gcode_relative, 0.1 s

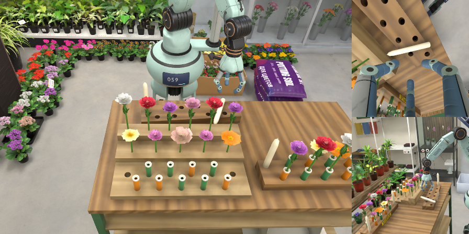R 398 198 176, 6 1 -100, -42 91 -1, 55, tips 0 -36 147, 31 18 147, -31 18 147. Base. Camera 1262 -60 820, -73 4 -69, 3 100 3

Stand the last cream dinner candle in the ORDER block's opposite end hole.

G91 G1 X8.2 Y-8.3 Z-2.3 A-0.2 B0.9 C3.7 S55.7
